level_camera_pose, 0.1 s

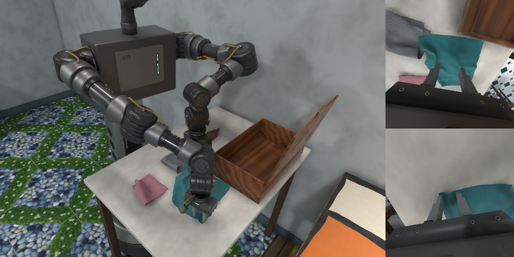R 58 808 583, 3 100 6, -84 0 55, 31. L 49 690 776, 8 99 -7, 74 -10 -67, 45. Base. Camera 822, 2 57 82, 100 -4 0
R515702396503600506416500555031 L512673444508599493574490433045 B500500500

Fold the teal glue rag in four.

R514703396504600506416500555027
